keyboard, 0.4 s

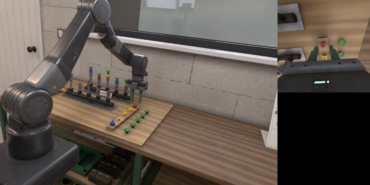R 24 429 1056, 0 100 0, 91 0 -42, 39. Base. Camera 508, 3 34 94, 100 -10 0

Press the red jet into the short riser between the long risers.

> a2 w1
